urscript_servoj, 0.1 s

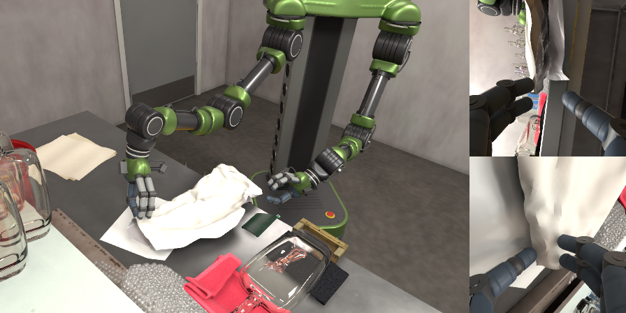R joints 43 57 55 -3 -93 -73, 691 -691 795, 71 12 -69, 54 54 64, 22, tips 0 -20 145, 12 19 147, -12 19 147. L joints -41 21 86 25 -56 -29, 565 -321 754, 42 -90 10, 4 -10 -99, 30, tips 0 24 146, 12 -23 147, -12 -23 147. Torso joints 335. Camera 1350 -570 1403, -83 13 -55, 11 99 7
servoj([0.7521, 0.9993, 0.9538, -0.0540, -1.6191, -1.2713]) # right
rq_move(210) # right
set_thumb([0.000, -0.020, 0.145]) # right
set_index([0.012, 0.019, 0.147]) # right
set_middle([-0.012, 0.019, 0.147]) # right
servoj([-0.7079, 0.3696, 1.4929, 0.4335, -0.9759, -0.5009]) # left
rq_move(194) # left
set_thumb([0.000, 0.024, 0.146]) # left
set_index([0.012, -0.023, 0.147]) # left
set_middle([-0.012, -0.023, 0.147]) # left
set_torso([0.335])

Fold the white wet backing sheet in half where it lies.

servoj([0.7519, 0.9934, 0.9564, -0.0542, -1.6158, -1.2709]) # right
rq_move(224) # right
set_thumb([0.000, -0.017, 0.144]) # right
set_index([0.012, 0.015, 0.146]) # right
set_middle([-0.012, 0.016, 0.146]) # right
rq_move(195) # left
